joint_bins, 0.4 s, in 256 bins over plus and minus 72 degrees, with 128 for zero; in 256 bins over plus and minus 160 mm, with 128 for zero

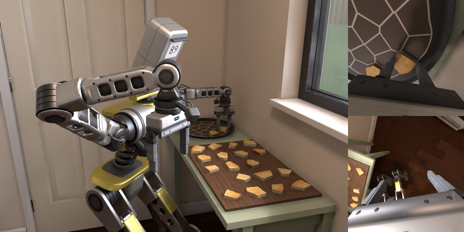R joints -12 125 35 98 -52 102 -146, 358 -345 317, 0 0 -100, -13 -99 0, 110. L joints 102 123 -100 74 -93 90 86, 89 698 25, 2 -6 -100, 71 70 -3, 55. Torso joints 276. Base. Camera 729 -940 650, -49 82 -31, 86 51 -2

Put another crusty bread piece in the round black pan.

128 128 128 128 128 128 128 255 127 128 131 129 128 130 129 161 128 128 128 128
